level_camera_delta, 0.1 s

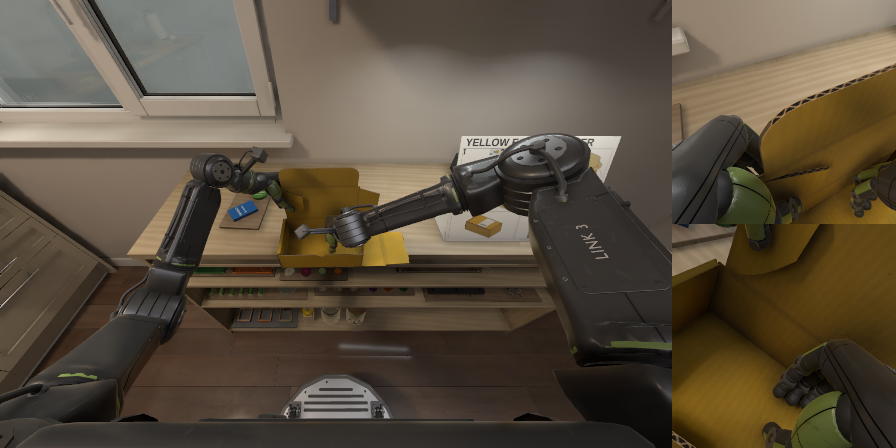R -15 539 393, -10 99 0, -14 -1 99, 24, tips 16 28 123, 21 67 125, 5 68 124, -12 71 121, -28 73 109. L -118 435 454, 54 83 -16, -15 -9 -98, 2, tips 13 -32 124, 20 -50 125, 5 -49 124, -12 -50 120, -27 -49 110. Base. Head 0 49. Camera 1406, 0 75 66, 100 0 0

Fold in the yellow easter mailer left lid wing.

R499500500500500500501t500500500i500500500m500501501l500500500 L500501500499501500498t499491497i500507497m500502499r500500500l500500500 B500500500
